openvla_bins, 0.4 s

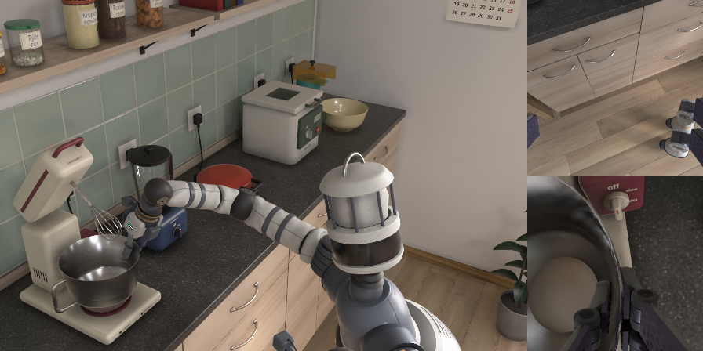R -359 202 1506, -43 70 56, 60 -24 76, 6. L 10 371 938, -41 45 79, 79 -25 56, 120. Camera 1043, 2 -88 -48

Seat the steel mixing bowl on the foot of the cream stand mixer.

128 129 128 130 128 127 98 128 128 128 128 128 128 255
